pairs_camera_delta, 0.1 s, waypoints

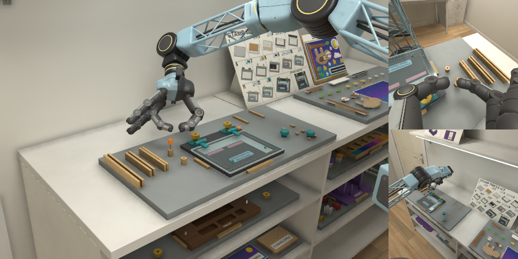R -51 1 1151, 4 89 -45, -99 -2 -13, 14, tips 0 -19 157, 30 124 157, 0 18 160, -30 125 157. Base. Camera 1439, 3 -90 -43

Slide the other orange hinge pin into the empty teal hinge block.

position x=-14 y=+7 z=-6 rotation rx=-7.1 ry=+9.3 rz=+2.2 grip=+1 thumb thumb_x=+0 thumb_y=+0 thumb_z=+0 index index_x=+0 index_y=+0 index_z=+0 middle middle_x=+0 middle_y=+0 middle_z=+0 ring ring_x=+0 ring_y=+0 ring_z=+0 | base forward=+0 left=+0 turn_left=+0.0
